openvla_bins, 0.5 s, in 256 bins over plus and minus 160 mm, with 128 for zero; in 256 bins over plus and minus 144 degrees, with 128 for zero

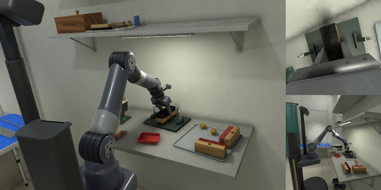R 140 99 1468, 37 70 61, 78 13 -62, 49. Base. Camera 697, -11 -93 -35

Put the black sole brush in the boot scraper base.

131 138 135 128 128 128 91 128 128 128
